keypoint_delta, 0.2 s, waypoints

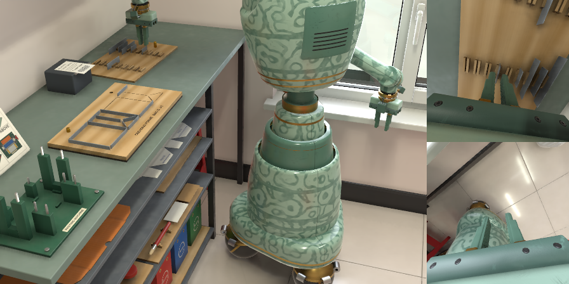R 640 1103 1912, -2 100 0, 78 1 -62, 30. L -282 795 2055, 0 100 0, -92 0 38, 12. Base. Camera 1652, -1 52 85, 100 2 0

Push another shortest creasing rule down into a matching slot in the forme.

R500500500 L500502500499499501499499501 B500500500
